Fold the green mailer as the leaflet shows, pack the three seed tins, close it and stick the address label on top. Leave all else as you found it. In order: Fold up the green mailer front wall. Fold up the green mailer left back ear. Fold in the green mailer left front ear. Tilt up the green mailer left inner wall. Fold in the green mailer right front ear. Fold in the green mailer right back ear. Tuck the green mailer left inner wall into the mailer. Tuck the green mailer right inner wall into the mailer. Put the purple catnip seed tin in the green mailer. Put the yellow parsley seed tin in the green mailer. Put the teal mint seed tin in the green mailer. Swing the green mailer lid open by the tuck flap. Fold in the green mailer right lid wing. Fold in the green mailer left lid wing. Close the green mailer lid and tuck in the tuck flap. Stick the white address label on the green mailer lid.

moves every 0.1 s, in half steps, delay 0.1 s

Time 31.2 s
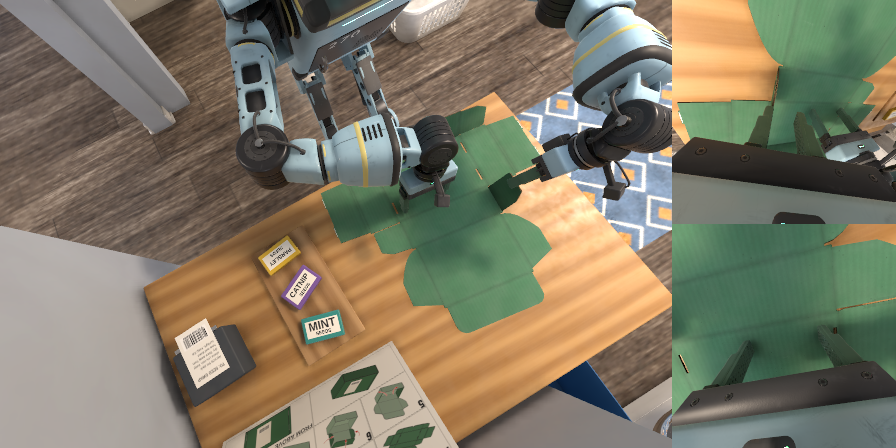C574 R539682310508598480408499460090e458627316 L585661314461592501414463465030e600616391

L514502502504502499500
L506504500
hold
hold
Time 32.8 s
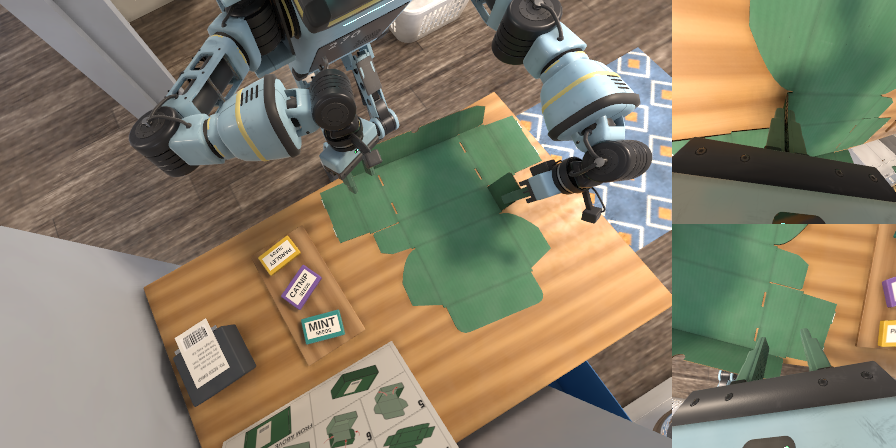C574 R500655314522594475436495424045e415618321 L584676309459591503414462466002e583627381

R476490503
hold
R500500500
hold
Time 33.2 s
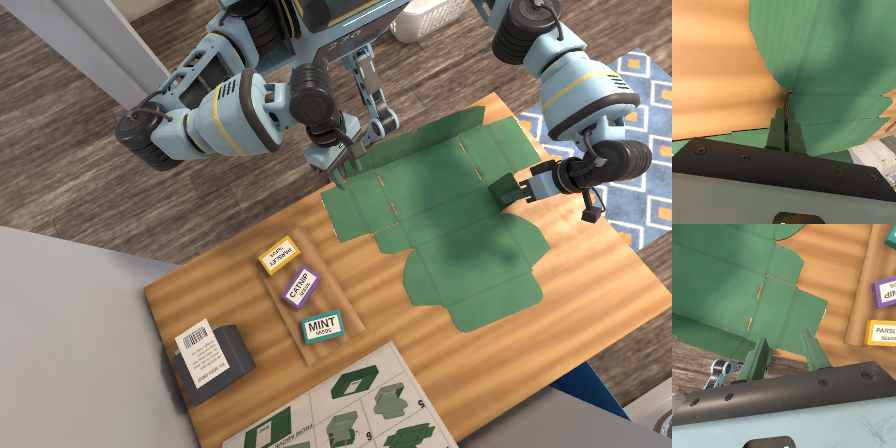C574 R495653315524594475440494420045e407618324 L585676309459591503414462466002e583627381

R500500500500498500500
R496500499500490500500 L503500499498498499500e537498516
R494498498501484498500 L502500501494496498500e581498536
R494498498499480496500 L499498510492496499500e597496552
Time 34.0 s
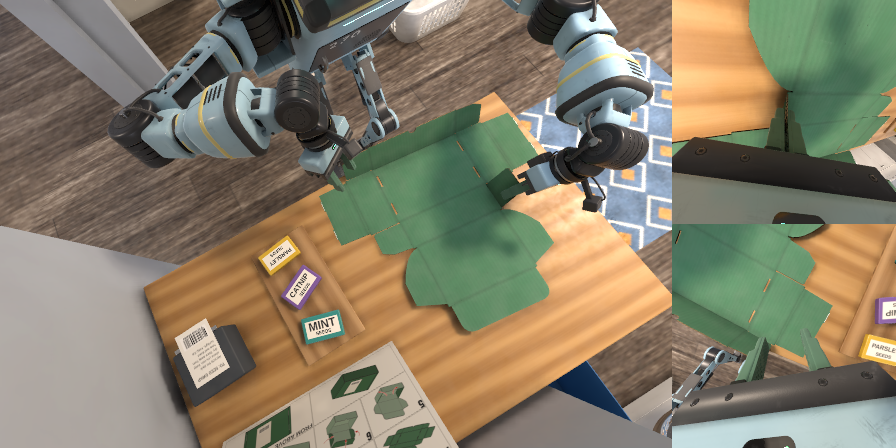C574 R493652314531593481458495409045e402620326 L584675312460592495414461466002e602626391

R482496498502448492500 L500494521472494495500
R478494497501442492500 L498492525463496497500
R478496497501438492500 L498492527456498501500
R478496497501436492500 L497494530452502506500
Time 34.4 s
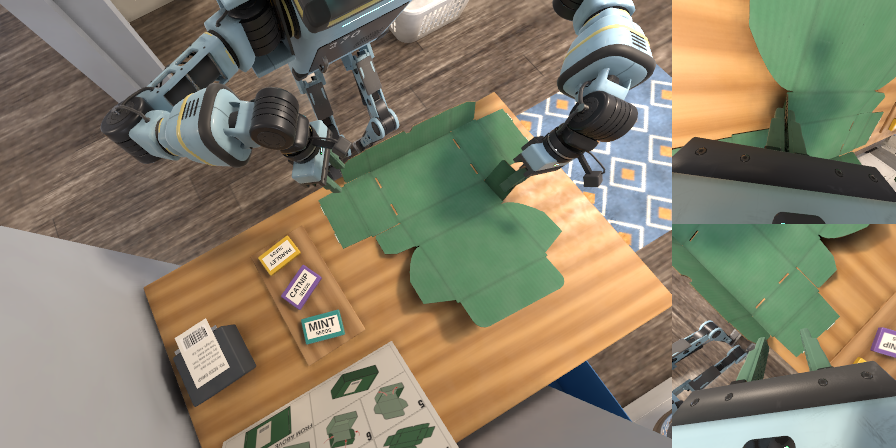C574 R489651314540591496495497400045e395623331 L584673316462589474415456472002e617625404

R478496497501436492500 L499494531448506506500
R480496498501440492500e495502503 L498496527444512503500
R480496496501446492500e502498501 L498496520442518503500
R488496498501464496500 L496498518443524501500
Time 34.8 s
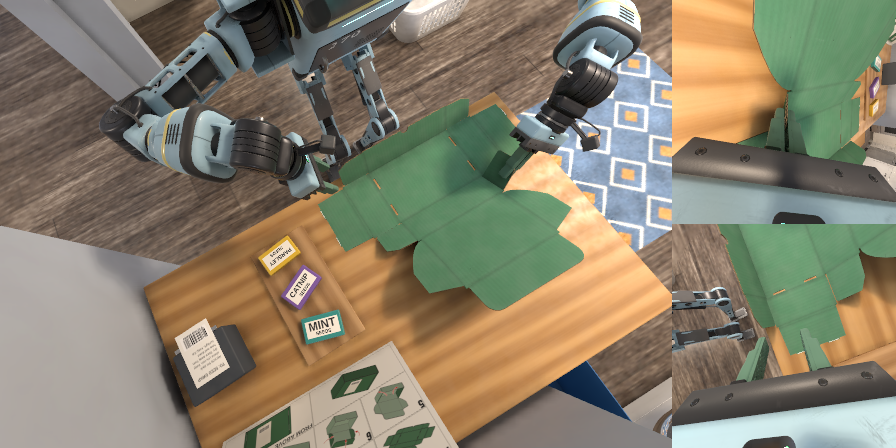C574 R484650314544589515539497408045e392625333 L583671322456571445417445496002e630632424

R496500499 L498500514444526499500
L499502508463518499500
L501504503484508499500
hold
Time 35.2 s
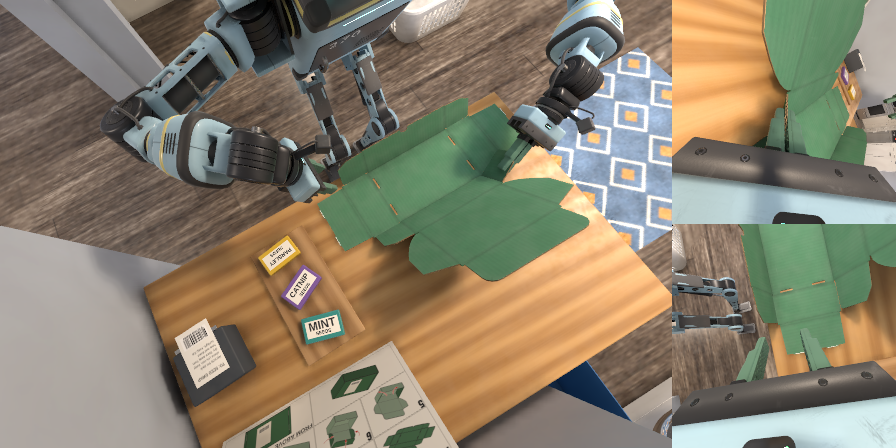C574 R483650313542588521549497413045e393625332 L583670325446551433419446524002e633642437

hold
L499504504476514497500e494546513
R500500500 L497504510453530496500e481596526
L498504512444538493500e468618521
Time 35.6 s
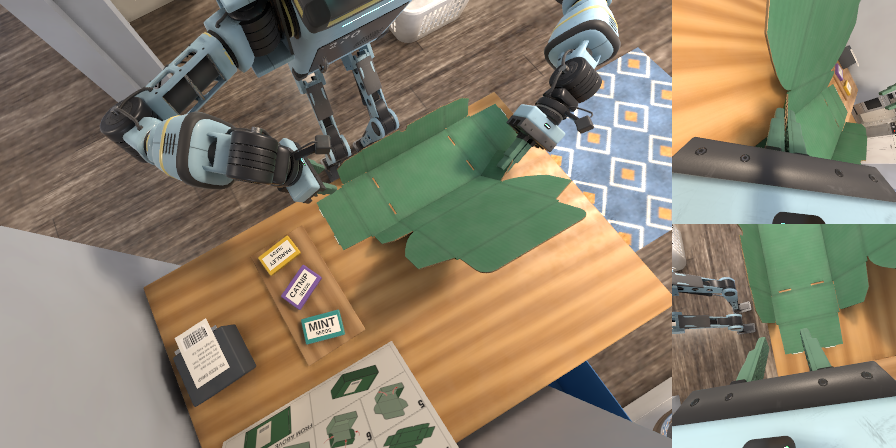C574 R483650313542588520549497413045e393625332 L582669326441543432422451537002e633646438

L498504512442540490500e461604504
L498506512444544484500e461576485
L497506510445546481500e464548468
L494506511447546475500
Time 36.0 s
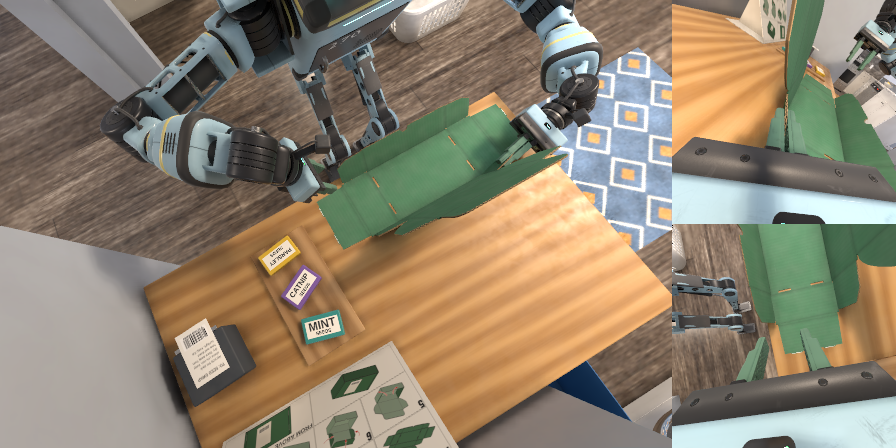C574 R483650313542588520549497413045e393625332 L582669329423520440437478574002e626667439

L493506510450544472500
L493508510453540468500
L493508510455536465500
L492508512456534461500
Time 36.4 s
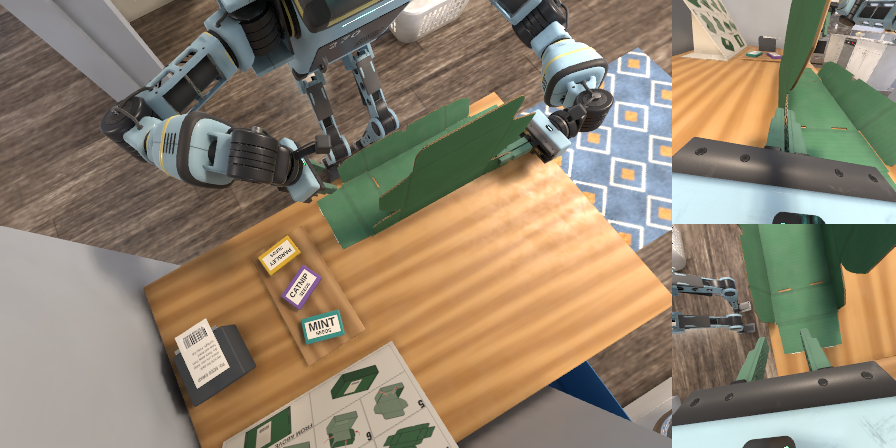C574 R483650313542588520549497413045e393625332 L580669331411517457459513590002e621670431

L492510512457534457500
L491510510460532454500
L491512510463528452500
L493512508470522457500
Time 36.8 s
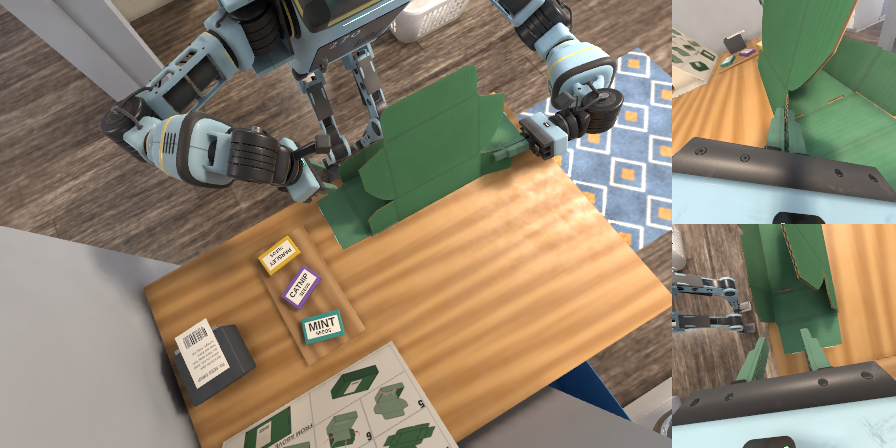C574 R483650313542588520549497413045e393625332 L578670334410534473495553584002e620667425

L496510507479516466500
L500506500494506486500
L504504495511496504500
R510504509 L507500490524488522500
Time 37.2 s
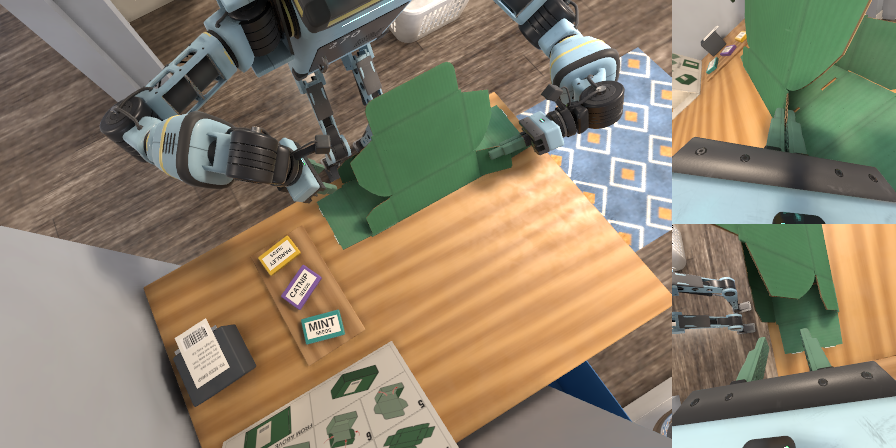C574 R483650313542588520549497413045e393625332 L577670335414546477512562577002e621663423

R522508524 L511500485535478534500
R539512544 L514500483542472539500
R553514559 L514500483546470540500
R559516565 L512502483547468536500
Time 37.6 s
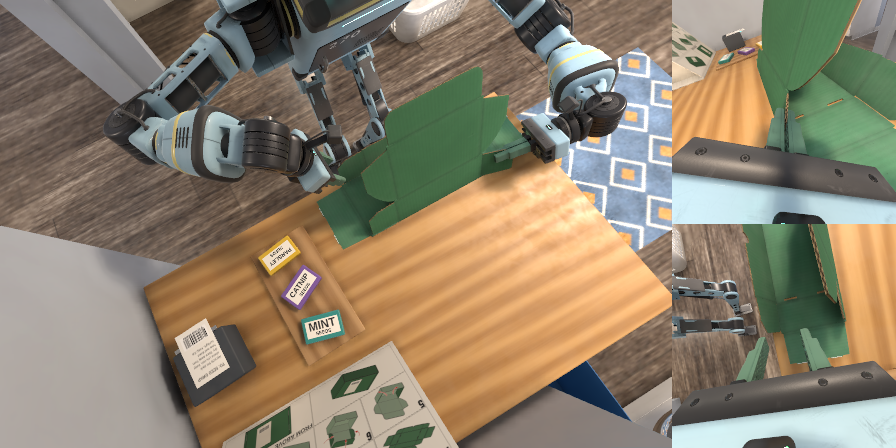C574 R489652320542588520549497413045e394625331 L579669333408529473486540591002e619666423

R560518567 L512504483548468534500
R560518567e542494473 L512506483549468530500
R560516567 L511506485552468529500e514500528
R559520565499500497500 L511508487545472523500
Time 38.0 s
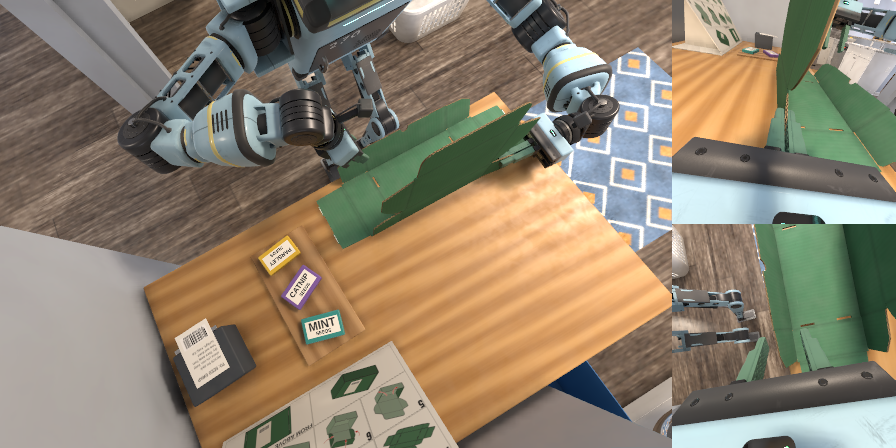C574 R502656335542588520549497413045e403625326 L581669329410517460460500592002e619669426

R561526559497500497500 L507508490537478516500
R556544537488500492500 L504506493523486507500
R546564508476500484500 L503506497510494503500
R531568487470498482500
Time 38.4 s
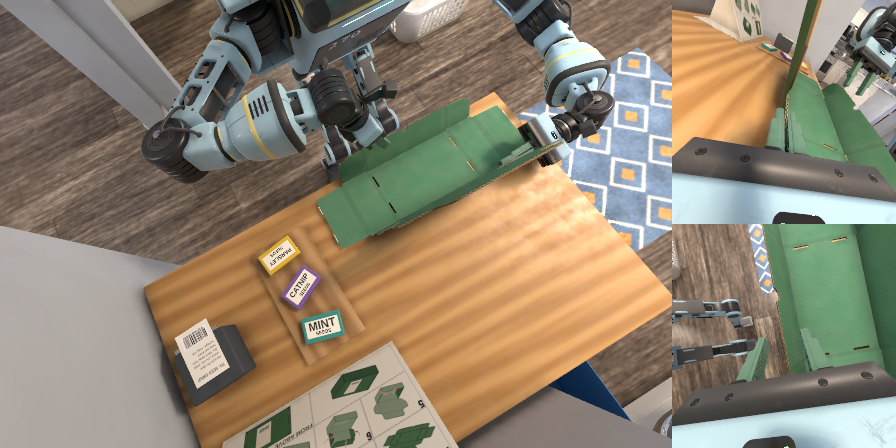C574 R515663345546588514548489413045e414625320 L582669327414517452449477583002e622668430

R519556479473498485478
R512536483484500491500 L500506500503500499500
Re497502501
hold
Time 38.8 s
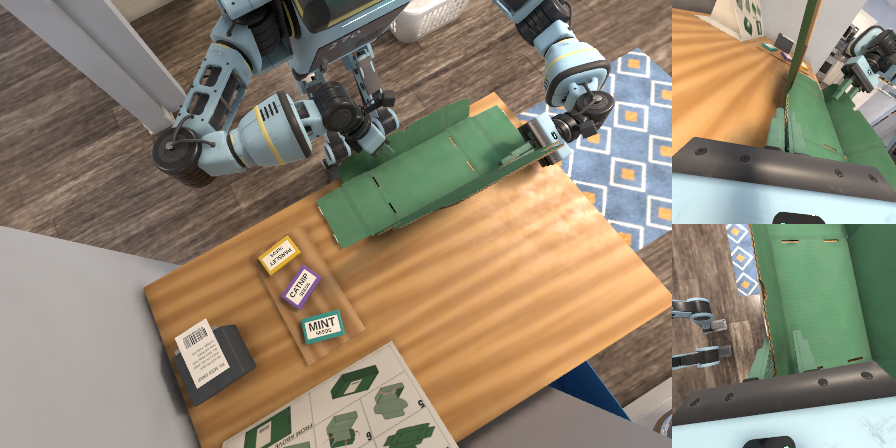C574 R518674342553585501548472417023e415632320 L582669327414517452449476583002e622668430

R499498497498500499477
hold
R501500496500500500500
hold
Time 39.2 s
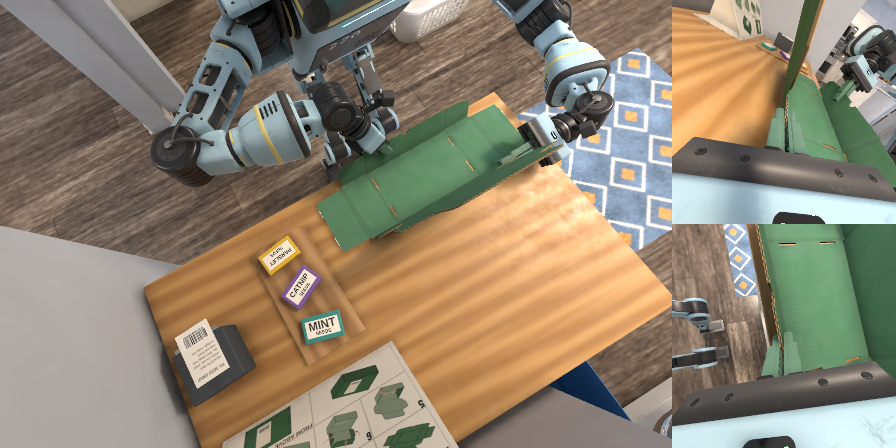C574 R518673341554584500547470417003e415631320 L582669327414517453450476583002e622668430

R500502500
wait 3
L506514506511506485510
L510522514522512469518
L513526519529516463500
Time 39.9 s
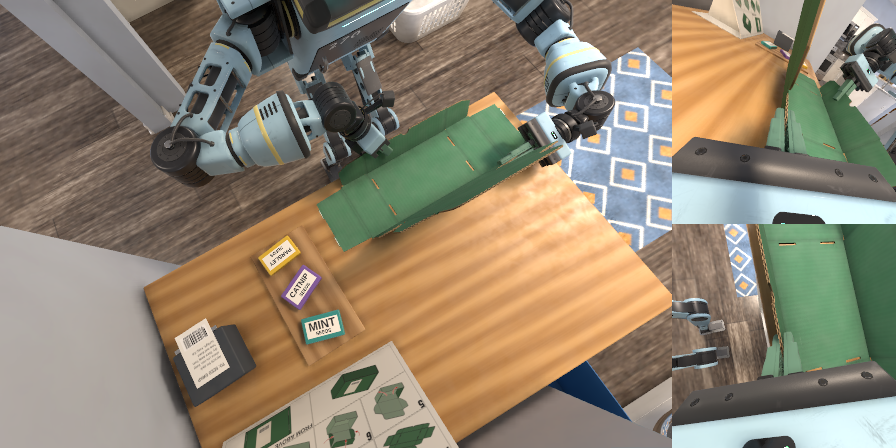C574 R518674341554584501547471417003e415631320 L582670328413521455450475583005e623666429

L513518519528516465511
L510518520530516465500
L508516521526516464500
L495502528512510470500
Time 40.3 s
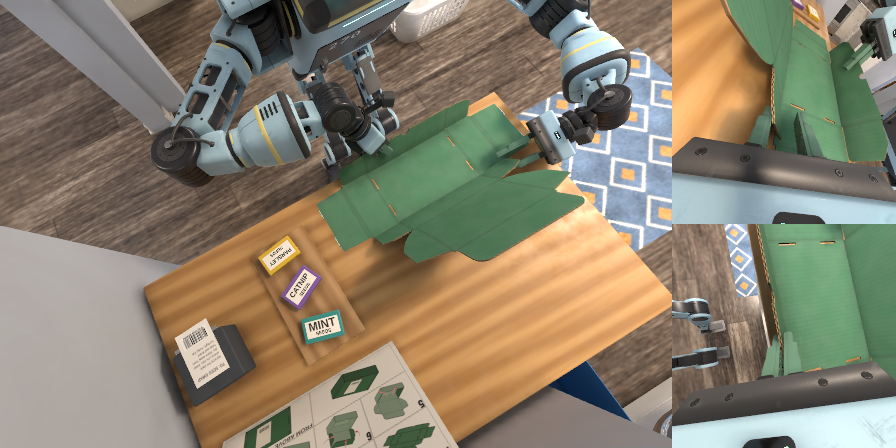C574 R518674341554584501547471417003e415631320 L584674331418548470453471583030e625656424

L478488535495506475500
L468482536488504479500
L459480525485502481500
L449478507486498479500
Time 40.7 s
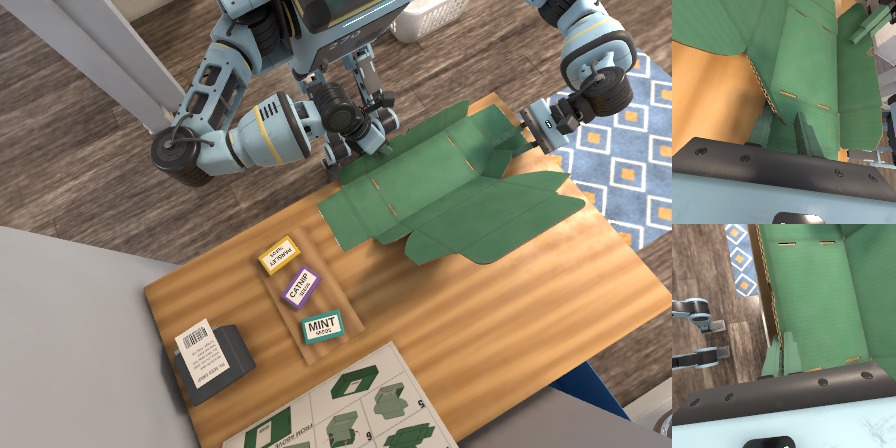C574 R518673341554584501547471417003e415631320 L581674339430567477452479586030e628651427

L446480493486496479500
L445484476488494479500
L449492461490490480500
L458504449493490481500
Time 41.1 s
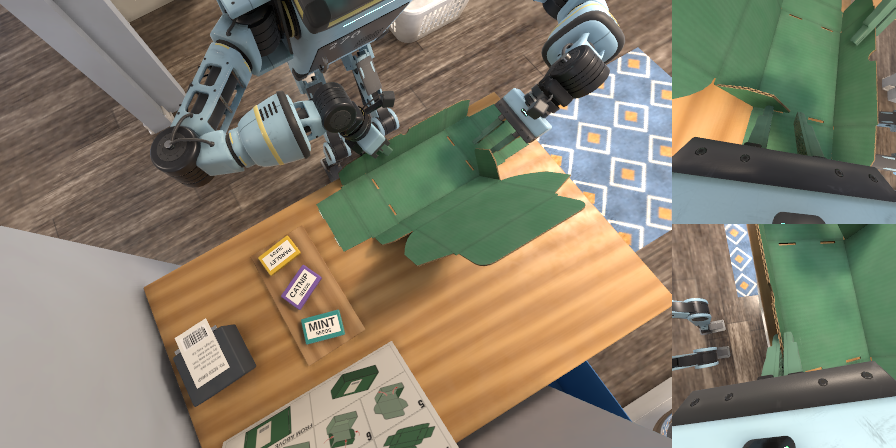C574 R518673341554584501547471417003e415631320 L570670338442575468448496585030e628648426

L464516442497490482500
L475526440502488486500
L487530443506488489500
L496532459507492492500e474492462
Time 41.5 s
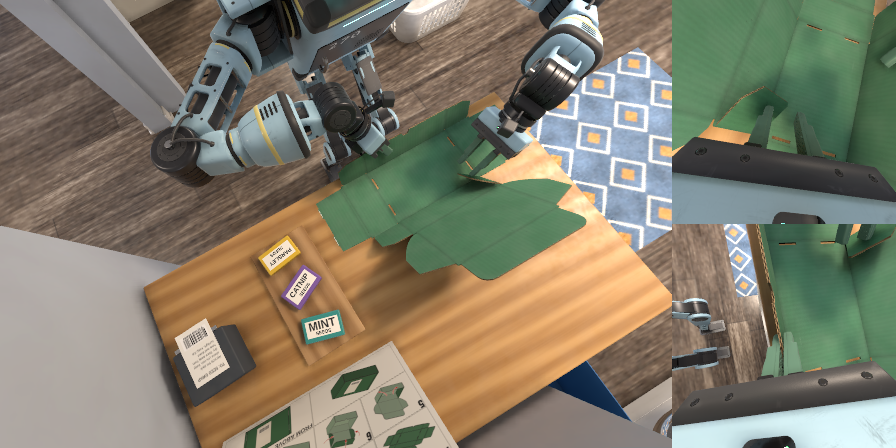C574 R518673341554584501547471417003e415631320 L563671328453580462442505582030e622646414

L501522477504494493500
L504504508499498496500
L506482535496502499500
L513460565494506500500
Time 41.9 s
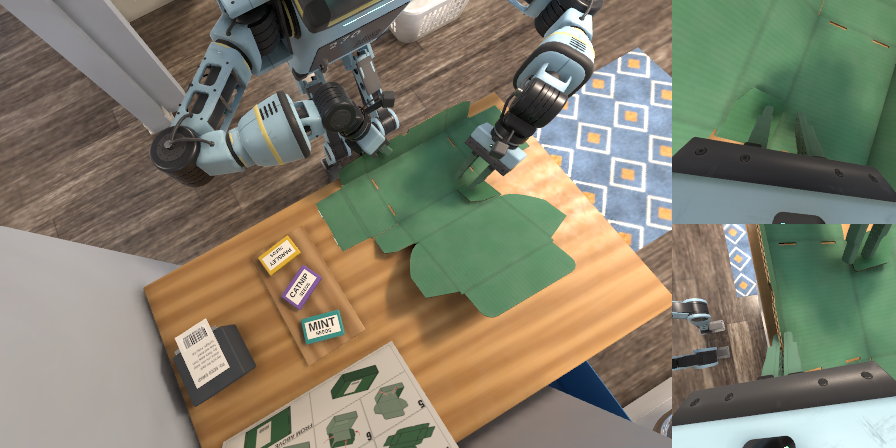C574 R518674341554584500547471417003e415631320 L562676321461584463438506578030e619644410

L519452586492508499500
L530462598490510499500
L537482600492510499500
L537506602492510499500
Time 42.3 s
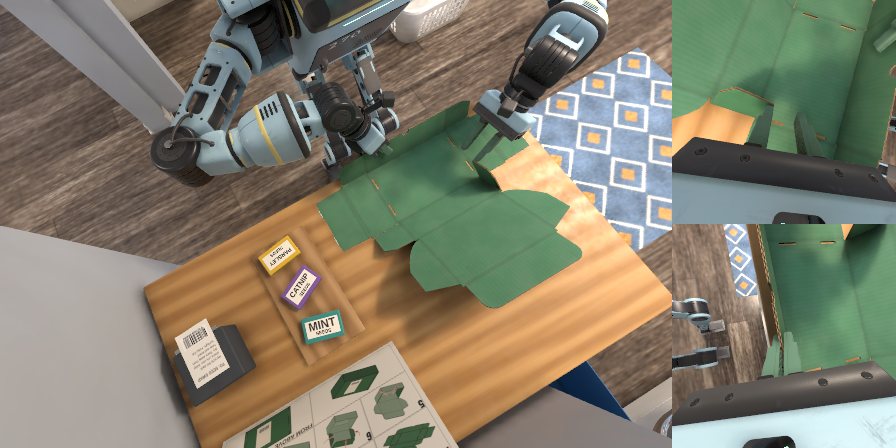C574 R518674341554584501547471417003e415631320 L566668338460582459442512581030e629642424

L532526603492510499500
L529538601490510499500
L520538595490508499500
L488528565492508499500
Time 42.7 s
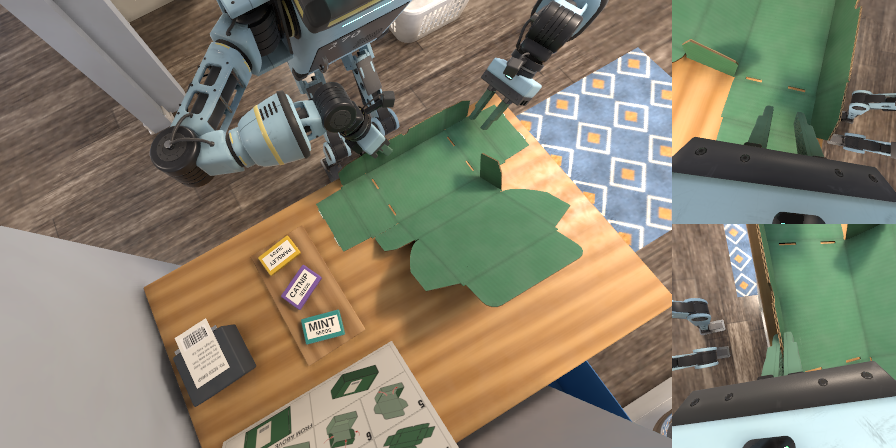C574 R518674341554584501547471417003e415631320 L574672360458579456448518583030e636644449

L459516529492510499500
L466504487e496506472
L488494458503502499500e498498447
L504486442507500498500e497496436
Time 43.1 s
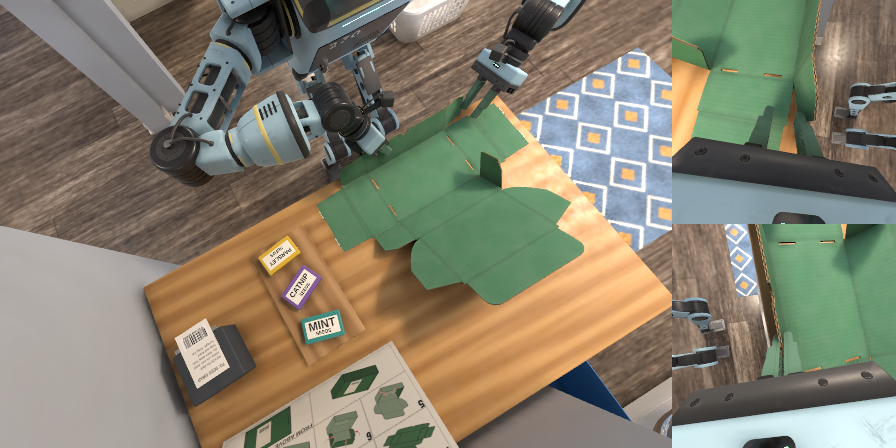C574 R518673341554584501548471417003e415631320 L569676367456577454452524585030e636645457

L509484440507500498500e491500434
L499486439507500498500e487500429
L481488440509498499500
L465492445509498499500
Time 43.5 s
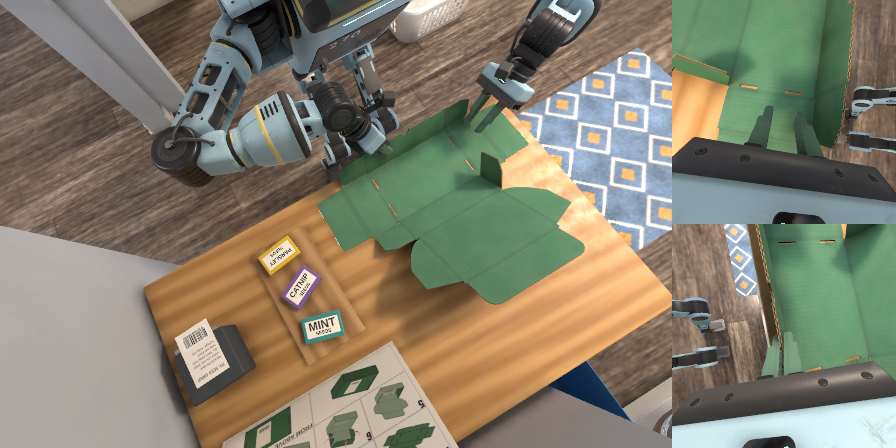C574 R518674341553585501547471417003e415631320 L570673355456580458453520586030e634645442

L453496456507498498500
L444502472506500500500
L440506485505500504500
L436512503503500503500
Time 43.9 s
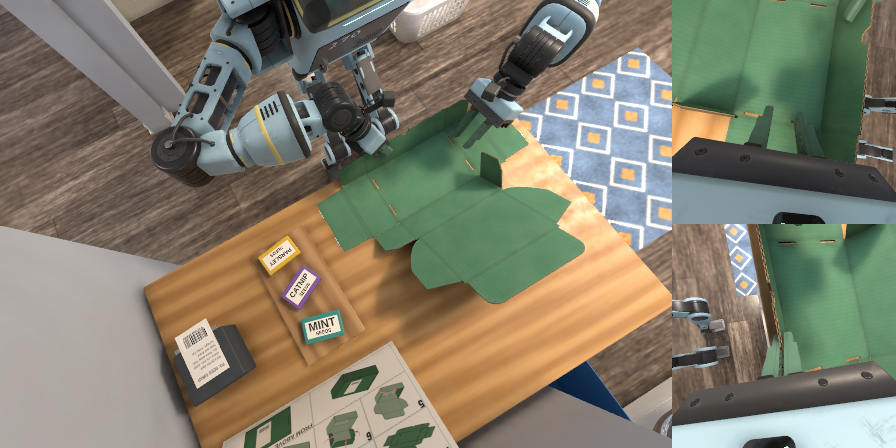C574 R518674341553585501548471417003e415631320 L562672346457582462452515587030e629645426

L440516519503500503500
L458512520504500501500
L481506515
L494502506
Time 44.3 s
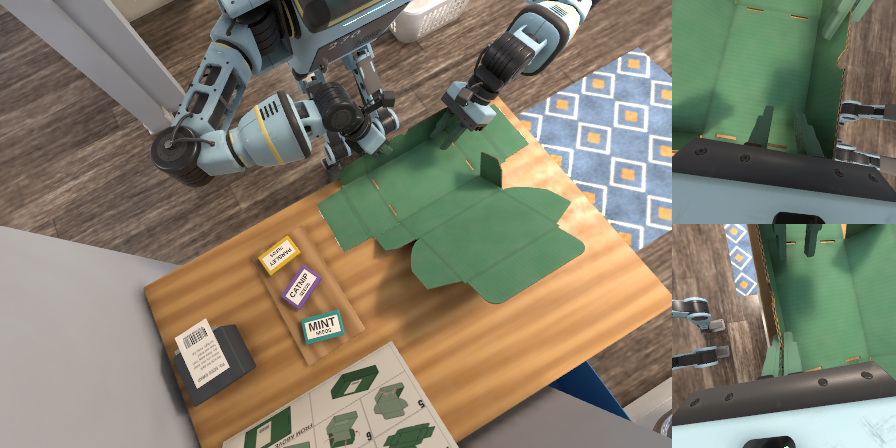C574 R518674341553585501548471417003e415631320 L549674347455582465452511587030e626647421

hold
hold
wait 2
L499498502
hold
